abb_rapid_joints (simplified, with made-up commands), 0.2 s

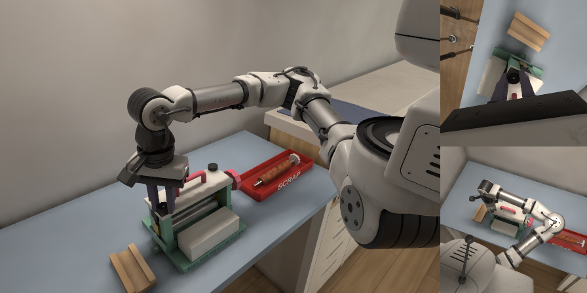R joints 39 97 -81 125 -79 93 -42, 596 159 150, 0 0 -100, 78 62 1, 24. Torso joints 658. Base. Camera 182 360 555, 65 -57 -50, -66 -75 0
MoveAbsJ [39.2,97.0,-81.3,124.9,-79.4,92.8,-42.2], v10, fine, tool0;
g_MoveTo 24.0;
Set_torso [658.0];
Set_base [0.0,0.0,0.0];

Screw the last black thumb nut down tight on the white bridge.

MoveAbsJ [39.7,99.5,-82.6,124.7,-77.8,90.4,-12.7], v50, fine, tool0;
g_MoveTo 0.0;
Set_base [-0.2,-0.1,0.0];
